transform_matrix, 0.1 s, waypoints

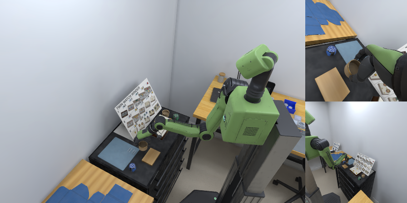R 548 -133 991, 0 0 -100, 100 7 0, 51, tips 15 12 124, 24 79 125, 6 78 126, -10 42 56. Base. Camera 420 758 2147, 6 -75 -66, -100 -9 2
matrix: -0.068 0.998 0.000 0.548 0.998 0.068 -0.002 -0.133 -0.002 0.000 -1.000 0.991; gripper: 0.051; thumb: 0.015 0.012 0.124; index: 0.024 0.079 0.125; middle: 0.006 0.078 0.126; ring: -0.010 0.042 0.056
base: 0.000 0.000 0.000

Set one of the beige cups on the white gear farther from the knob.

matrix: -0.065 0.998 0.002 0.548 0.998 0.065 -0.004 -0.133 -0.004 0.002 -1.000 0.991; gripper: 0.037; thumb: 0.016 0.025 0.123; index: 0.023 0.073 0.125; middle: 0.006 0.073 0.124; ring: -0.010 0.042 0.057
base: 0.000 0.000 -0.038
